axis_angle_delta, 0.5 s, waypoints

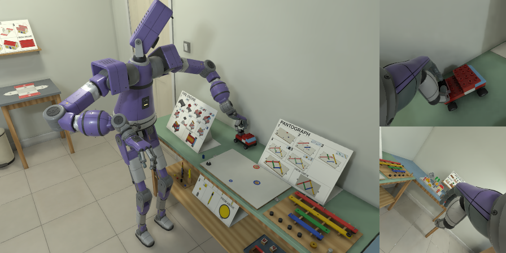R 457 -317 289, 40 -9 -91, 92 4 40, 42, tips 15 18 124, 24 75 125, 6 76 125, -10 40 66. L 377 523 68, 19 -5 -98, -25 -97 0, 8, tips 18 -29 107, 18 -61 108, 6 -44 74, -10 -40 66. Base. Camera 1217 -854 981, -61 63 -48, 72 69 -1

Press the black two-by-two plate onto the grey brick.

right position: 0.0 0.0 0.0; gripper: 4.2; thumb: 0.0 0.0 0.0; index: 0.0 0.0 0.0; ring: 0.0 0.0 0.0
left position: 0.0 0.0 -0.6; gripper: 0.0; thumb: 0.0 -0.7 0.0; index: 0.0 0.4 0.0; middle: 0.0 0.0 0.0; ring: 0.0 0.0 -0.1
base: 0.0 0.0 0.0
